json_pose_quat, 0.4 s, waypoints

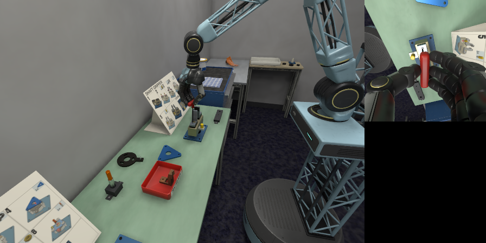R 705 34 1115, 4 -8 -100, 90 -42 7, 12, tips 0 -19 176, 30 15 177, 0 16 177, -30 17 178. Camera 573 858 1511, 19 -82 -53, -98 -20 -4
{"arm": {"position": [0.705, 0.034, 1.115], "rotation": [0.044, 0.843, 0.536, -0.005], "gripper": 0.012, "thumb": [0.000, -0.019, 0.176], "index": [0.030, 0.015, 0.177], "middle": [0.000, 0.016, 0.177], "ring": [-0.030, 0.017, 0.178]}}

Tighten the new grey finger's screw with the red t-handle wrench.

{"arm": {"position": [0.706, 0.033, 1.115], "rotation": [0.046, 0.928, 0.369, -0.016], "gripper": 0.000, "thumb": [0.000, 0.003, 0.166], "index": [0.030, 0.004, 0.173], "middle": [0.000, 0.007, 0.174], "ring": [-0.030, 0.003, 0.172]}}
